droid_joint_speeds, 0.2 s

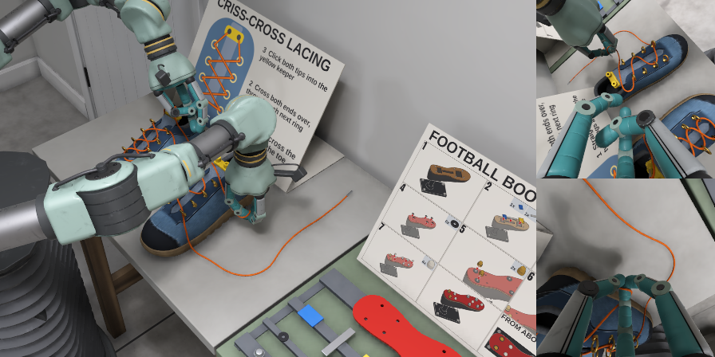R joints 102 1 -109 49 -100 102 -35, 621 -18 66, 0 0 -100, -67 -74 1, 0, tips 0 -9 147, 5 4 145, -7 3 146. L joints 106 49 -90 110 -98 74 -112, 522 133 171, 29 -49 -82, -88 -47 -3, 21, tips 0 -28 102, 12 -7 147, -12 -7 146. Torso joints 204. Base. Camera 543 -878 1000, 9 71 -70, 99 -13 0

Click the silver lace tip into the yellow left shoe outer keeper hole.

[-0.03, 0.02, 0.00, 0.03, -0.01, -0.04, 0.04, 1.00, 0.000, 0.000, 0.000, 0.000, 0.000, 0.000, 0.000, 0.000, 0.000, -0.03, -0.06, 0.00, -0.09, -0.01, -0.02, -0.02, 0.85, 0.000, 0.000, 0.000, 0.000, 0.000, 0.000, 0.000, 0.000, 0.000, 0.000, 0.000, 0.000, 0.00]
